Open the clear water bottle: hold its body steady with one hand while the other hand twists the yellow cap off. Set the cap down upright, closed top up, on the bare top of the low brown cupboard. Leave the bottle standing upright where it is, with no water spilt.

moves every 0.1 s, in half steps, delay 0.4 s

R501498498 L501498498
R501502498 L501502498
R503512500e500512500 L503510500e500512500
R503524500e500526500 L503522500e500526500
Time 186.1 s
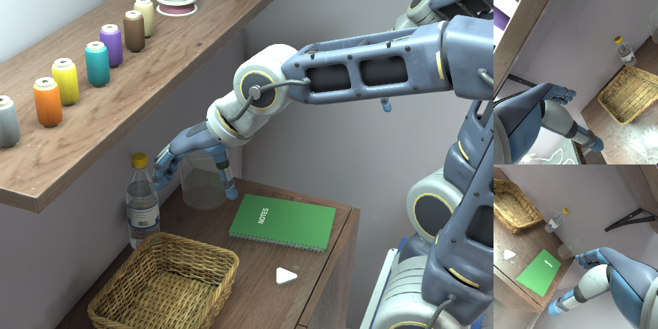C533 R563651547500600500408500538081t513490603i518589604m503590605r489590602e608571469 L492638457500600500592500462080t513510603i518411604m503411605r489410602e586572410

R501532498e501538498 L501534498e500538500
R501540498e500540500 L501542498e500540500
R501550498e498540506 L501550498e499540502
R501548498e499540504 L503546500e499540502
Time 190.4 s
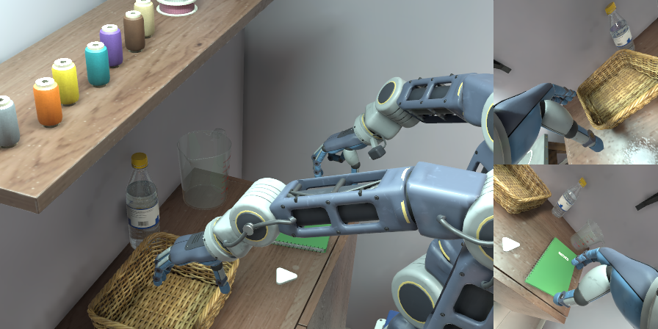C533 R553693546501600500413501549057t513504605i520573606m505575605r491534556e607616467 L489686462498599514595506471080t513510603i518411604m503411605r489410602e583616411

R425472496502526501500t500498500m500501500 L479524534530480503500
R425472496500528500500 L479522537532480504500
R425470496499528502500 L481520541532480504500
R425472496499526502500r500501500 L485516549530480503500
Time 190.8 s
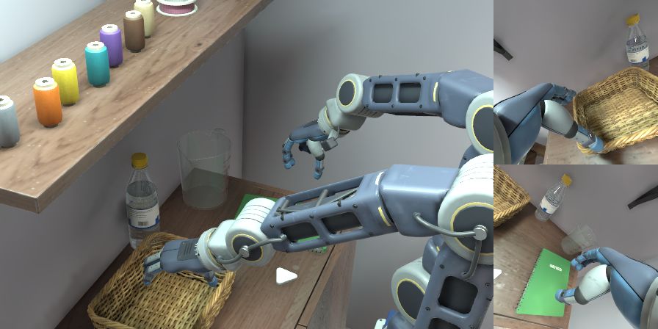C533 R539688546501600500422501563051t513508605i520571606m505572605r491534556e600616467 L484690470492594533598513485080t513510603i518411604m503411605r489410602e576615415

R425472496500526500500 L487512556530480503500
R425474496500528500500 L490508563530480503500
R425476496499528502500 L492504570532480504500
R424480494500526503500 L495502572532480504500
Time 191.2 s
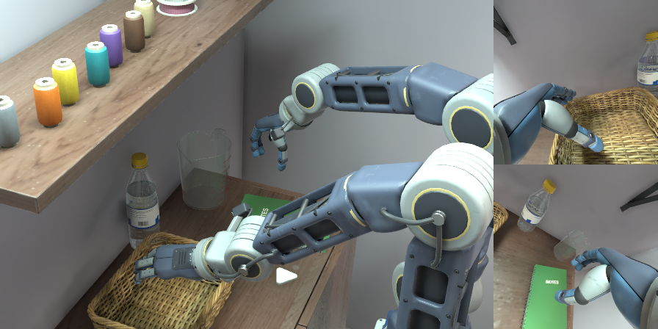C533 R520681545500600500438500579052t513507605i520571606m505572605r491533556e592615469 L478696480482582554598517506080t513510603i518411604m503411605r489410602e567614420

R422482496502528501500 L495500572530480503500
R422488496502528501500 L494500574530480503500e432522543
R422496496502528501500 L496502575529480505500
R424500494500528500500e421536573 L496502570529480505500
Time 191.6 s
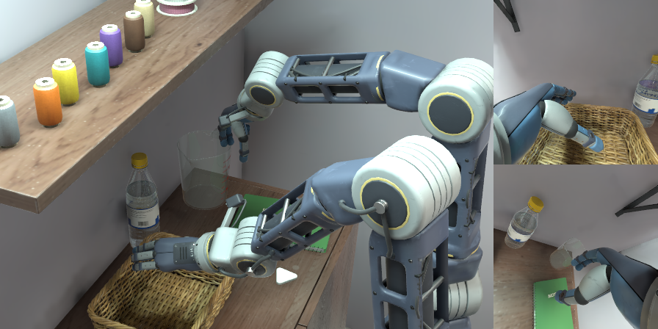C533 R503675544501600499456501590052t513507605i520572606m505572605r491534556e585615481 L475698494471567568595515526080t513510603i518411604m503411605r489410602e554616426

R427502497500526500500e418542558 L496502568529482505500
R437504497500522500500e424540537 L495502559525484504500
R448502495500518500500e435536523 L497500550520486503500
R462500496502514501500 L499498537516490502500
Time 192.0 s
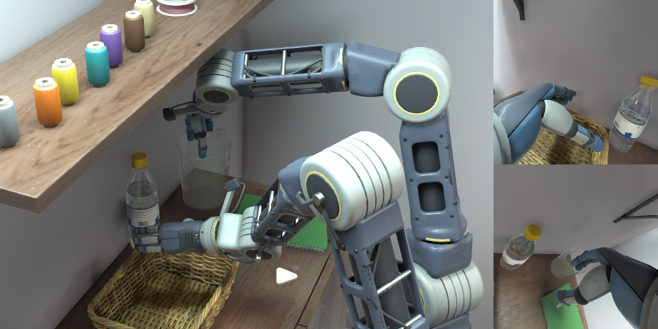C533 R485673543500600500475500597052t513507605i520572606m505572605r491534556e573619500 L473698510458550576590510543080t513510603i518411604m503410605r489410602e539620435

R472502497502510501500 L501500526512494501500
R486500499 L500498513507496500500
L501498506
R501498498
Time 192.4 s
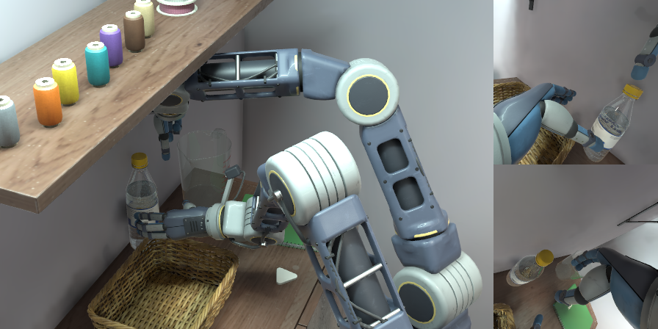C533 R470674543500600500492500600052t513507605i520572606m505572605r491534556e556627509 L471698524447534578583503556080t513510603i518411604m503411605r489410602e530627447

hold
hold
hold
R504498498
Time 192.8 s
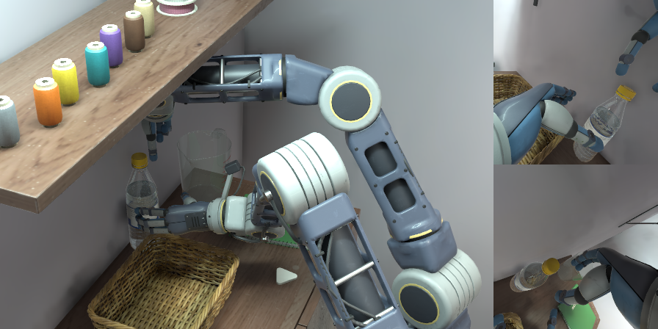C533 R466674543500600500497500600052t513507605i520572606m505572605r491534556e551630510 L471698528444529578581500558080t513510603i518411604m503411605r489410602e528630450

R504496498 L502496497
hold
L503496500
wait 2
L494502508500494500500
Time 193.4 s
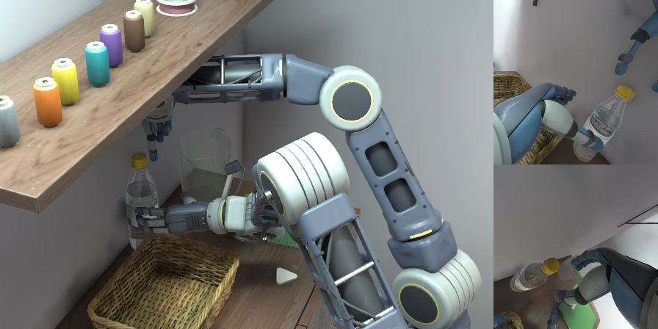C533 R467674542500600500497500600052t513507605i520572606m505572605r491534556e551630510 L471698528444529578581500558080t513510603i518411604m503411605r489410602e528630450

L487506520500488500500
L481508531502482501500
L477510540502478501500
L473514542500476500500
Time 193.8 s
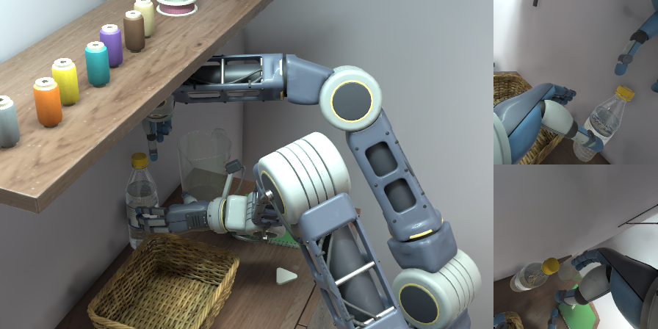C533 R467674542500600500497500600052t513507605i520572606m505572605r491534556e551630510 L471698528444529578581500558080t513510603i518411604m503411605r489410602e528629450

L472514544500476500500
L477510540500480500500
L483508532500484500500
L486506522500486500500
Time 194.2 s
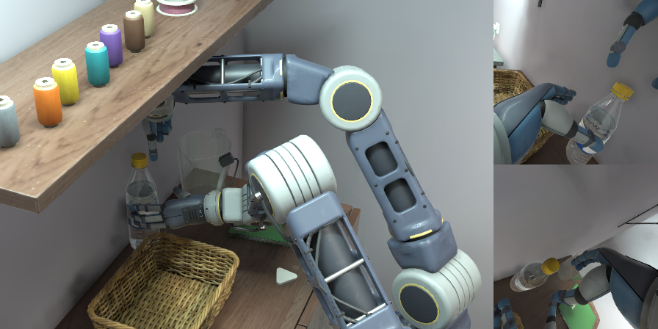C533 R467674542500600500497500600052t513507605i520572606m505572605r491534556e551630510 L466700534435529570573500568080t513510603i518411604m503411605r489410602e524636458

L489504514502490501500
L496500509
hold
L501498498500500500500
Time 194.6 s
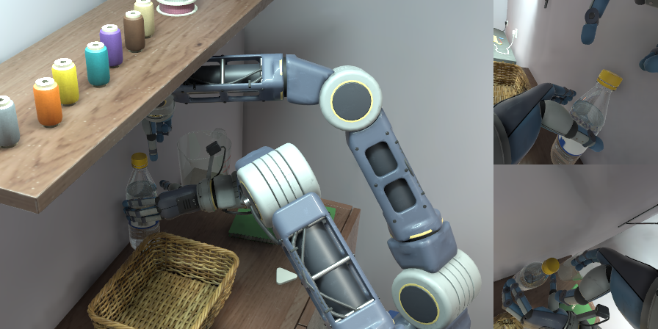C533 R467674542500600500497500600052t513507605i520572606m505572605r491534556e551630510 L461702542426529560563500578080t513510603i518411604m503411605r489410602e521646469

hold
Lt500496501i500505501m500505500r500505500
hold
L502498497i500506501m500505500r500505500
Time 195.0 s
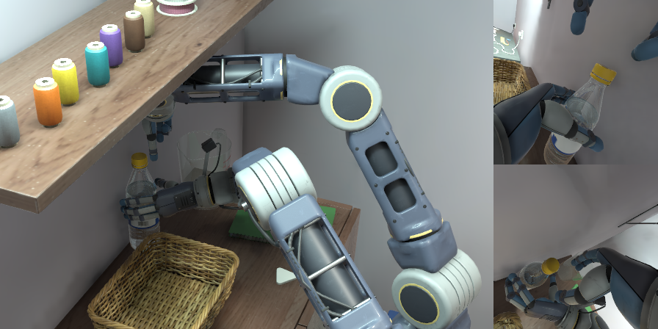C533 R467674542500600500497500600052t513507605i520572606m505572605r491534556e551630510 L459703545422529555558500582080t513510603i518411604m503411605r489410602e521649472

Lt500494500i500505500m500505500r500505500
Lt500494500i500505500m500505500r500505500
Lt500495500i500504500m500505500r500505500
Lt500495500i500504500m500505500r500505500
Lt500494500i500504500m500505500r500505500
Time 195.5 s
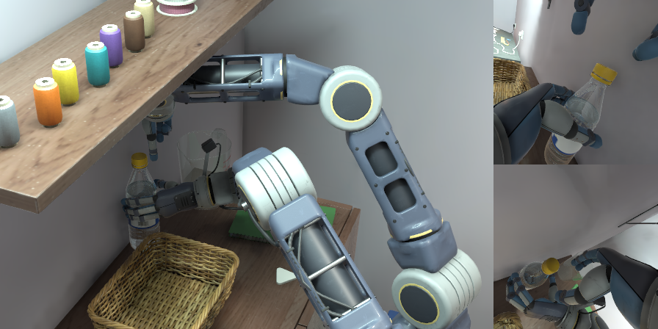C533 R467674542500600500497500600052t513507605i520572606m505572605r491534556e551630510 L459704545422529556558500581078t513507604i518417605m503415605r490415602e521649472

Li500504500m500505500r500505500
Lt500498500i500504500m500505500r500505500
Lt499500500i500499500m500505500r500505500
Lt500485500i500507500m500503500r500502500
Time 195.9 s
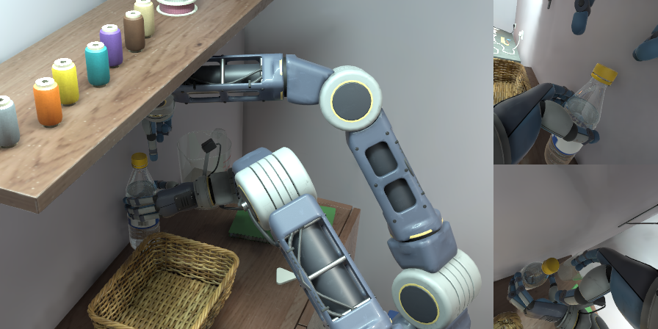C533 R467674542500600500497500600052t513507605i520572606m505572605r491534556e551630510 L459704545422529556558500581063t513499604i518423606m504422605r490422602e521649472

Lt502468496i500515499m500506499r500503500
Lt503457490i500522497m500510498r500505500
Lm500512498r500506500
Lt503459489i499524497m500514498r500507500
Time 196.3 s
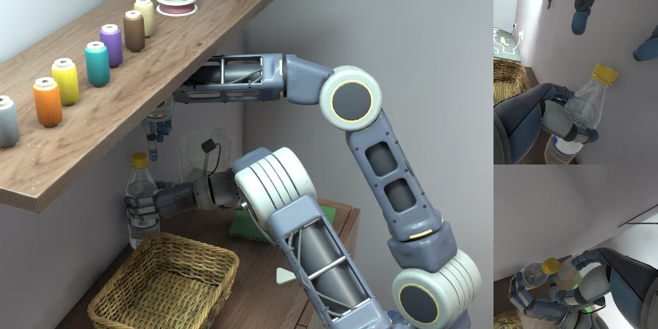C533 R467674542500600500497500600052t513507605i520572606m505572605r491534556e551630510 L459703544422529555558500582059t513498604i518426605m504426605r490426602e521649472

Lt503460489i499524496
hold
hold
L504492498
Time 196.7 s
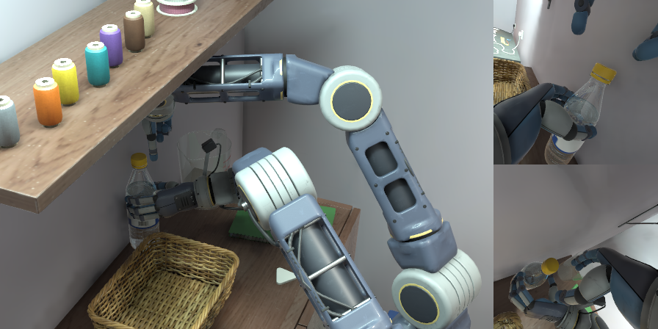C533 R467674542500600500497500600052t513507605i520572606m505572605r491534556e551630510 L459704545422529556558500581053t513493605i518427605m503427605r489426602e521649472

L507488498
L510484497
L514484495
L522488494
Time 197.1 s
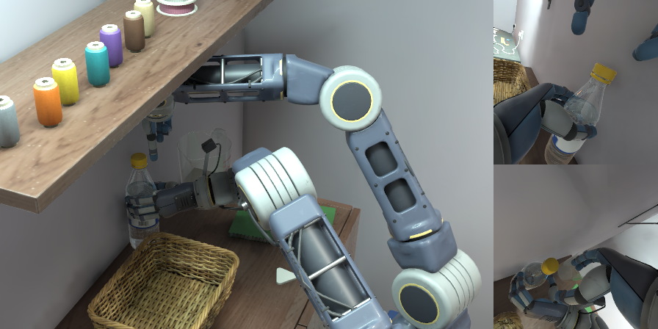C533 R467674542500600500497500600052t513507605i520572606m505572605r491534556e551630510 L459703545422529555558500581053t513493605i517428605m503427605r489427602e521649472

L526492492
R504500498 L526496492
R504502498 L525498494
R501506498 L519504495
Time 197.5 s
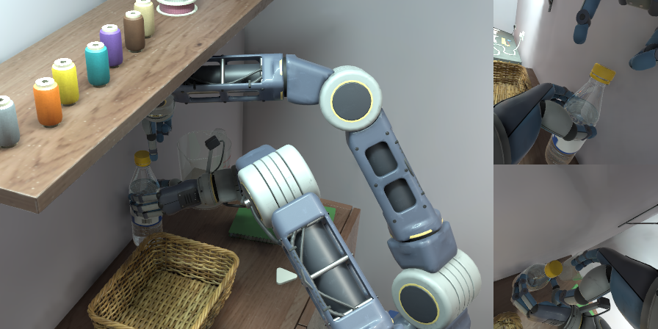C533 R467674542500600500497500600052t513507605i520572606m505572605r491534556e551630510 L460702544422529556558500581053t513493605i517428605m503427605r489427602e522648471

R501508498 L511508496
R501508498 L505508496
R503506500 L504508498
hold
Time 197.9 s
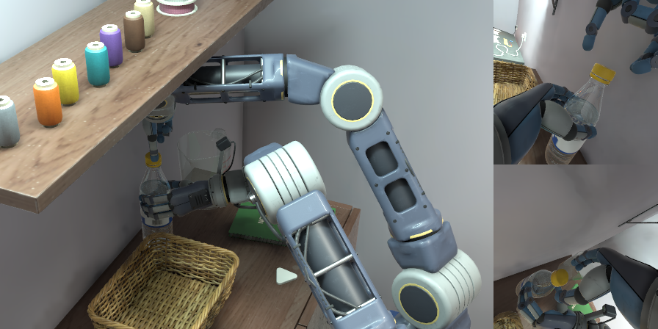C533 R467675542500600500497500600052t513507605i520572606m505572605r491534556e551630509 L466701543422529556558500581053t513493605i517428605m503427605r489427602e524646471

L501500498
hold
hold
R502512497t500504500i500496500m500495500
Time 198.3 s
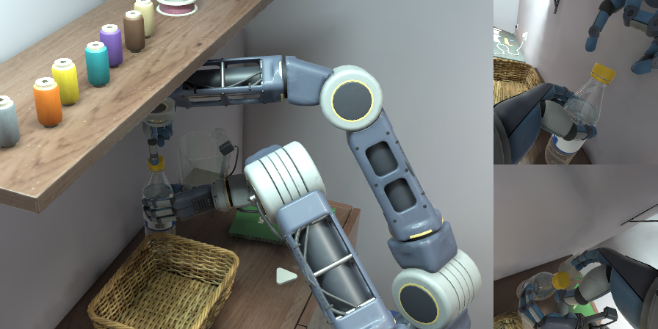C533 R467677543500600500497500600052t513507605i520572606m505572605r491534556e551630510 L467703543422529556558500581053t513493605i517428605m503427605r489427602e524646472

R501522496
R501522498t500504500i500496500m500495500 Lt501460489
R501516498t500504500i500495500m500495500
Rt500504500i500495500m500495500
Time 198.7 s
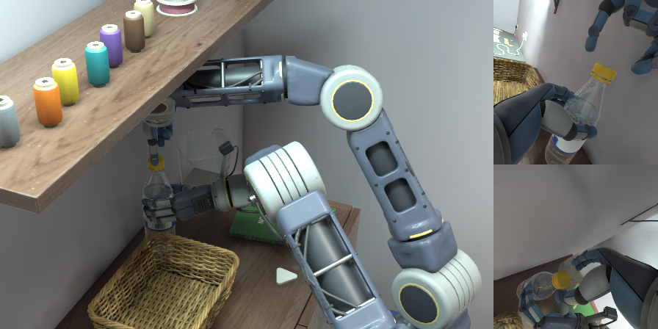C533 R467677542500600500497500600052t513507605i520571606m505572605r491534556e551630510 L467704543422529556558500581053t513493605i517428605m503427605r489427602e524646472

R501500498t500504500i500495500m500495500
Rt500504500i500494500m500495500
Rt500504500i500494500m500495500
Rt500504500i500494500m500495500
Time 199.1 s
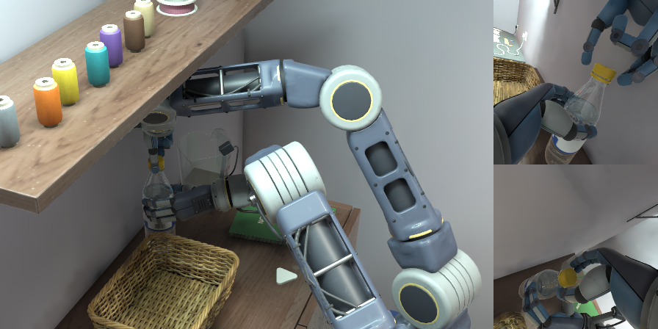C533 R467681542500600500497500600042t513511605i520567606m505566605r491534556e551630510 L467704543422529556558500581053t513493605i517428605m503427605r489427602e524646472

Rt500505500i500499500m500499500
Rt500505500
Rt500508498i500494498m500495498
Rt502523492i498484495m500486494r500500498
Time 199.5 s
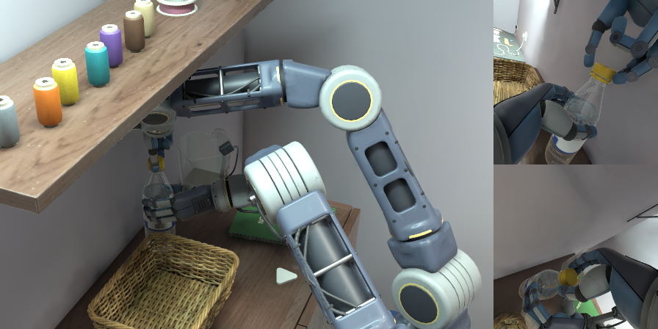C533 R467682542500600500497500600031t513516605i520560606m505560606r491534556e551630510 L467704542422529555558500581053t513493605i517428605m503427605r489427602e524646472

Rt504536483i497477492m499479491
Rt505540480i497476491m499479490r500500497
Rt505540479m499479490
Ri497476490r500500498
